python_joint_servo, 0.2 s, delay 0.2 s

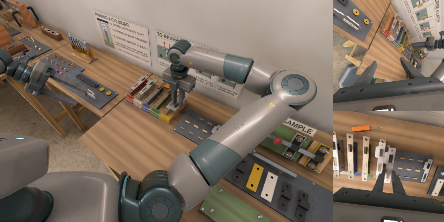R joints 129 60 -117 120 -70 89 95, 485 -344 955, -1 -1 -100, -65 -76 1, 23. L joints 106 52 -84 122 -57 57 69, 484 69 1043, 1 -70 -71, 0 -71 70, 88. Torso joints 560. Base. Camera -21 -252 1537, 62 -5 -78, -9 -100 -1
right.servo_j([2.260, 1.054, -2.039, 2.089, -1.221, 1.552, 1.652])
right.gripper.move(0.023)
left.servo_j([1.856, 0.903, -1.472, 2.127, -1.003, 1.002, 1.212])
left.gripper.move(0.088)
torso.move(0.560)
base.move(0.000, 0.000, 0.000)

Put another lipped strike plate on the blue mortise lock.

right.servo_j([2.165, 0.800, -2.011, 1.863, -1.179, 1.470, 1.652])
right.gripper.move(0.019)
left.servo_j([1.857, 0.903, -1.471, 2.128, -1.002, 1.002, 1.214])
torso.move(0.559)
